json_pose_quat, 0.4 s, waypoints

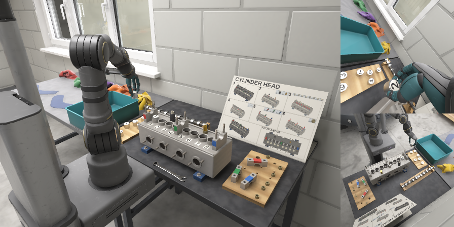R 385 230 1034, 0 0 -100, 92 39 0, 25, tips 12 19 104, 20 57 106, 5 57 105. Base. Camera -276 -609 1433, 66 61 -44, 66 -75 -5
{"arm": {"position": [0.385, 0.230, 1.034], "rotation": [0.000, -0.553, -0.833, -0.001], "gripper": 0.025, "thumb": [0.012, 0.019, 0.104], "index": [0.020, 0.057, 0.106], "middle": [0.005, 0.057, 0.105]}, "base": [0.000, 0.000, 0.000]}

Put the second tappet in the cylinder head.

{"arm": {"position": [0.406, 0.115, 1.024], "rotation": [-0.002, -0.536, -0.845, 0.000], "gripper": 0.011, "thumb": [0.014, 0.036, 0.100], "index": [0.019, 0.048, 0.103], "middle": [0.005, 0.050, 0.103]}}
